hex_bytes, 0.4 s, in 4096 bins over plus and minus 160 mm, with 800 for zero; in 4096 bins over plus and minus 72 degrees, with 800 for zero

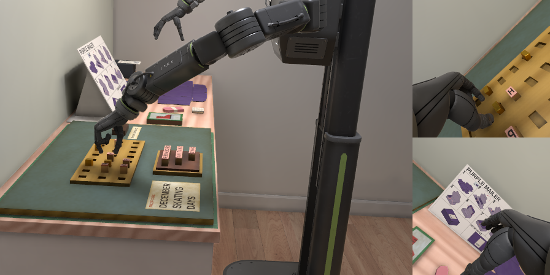R -126 243 2006, 0 100 0, -100 0 0, 81, tips 13 -10 103, 18 89 104, 3 90 105, -11 90 102, -24 88 86. L -234 465 1322, 2 100 0, 100 -2 -4, 15, tips 13 -20 104, 13 -59 106, 5 -37 62, -8 -34 55, -18 -33 50. Base. Camera 1343, 2 30 95, 100 -6 0

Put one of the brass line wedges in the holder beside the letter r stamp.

8008008008008008000008008008008008008008008008008008008008008008008077F78098008047F9D00800800800800800800800800800800800800800800800800800800
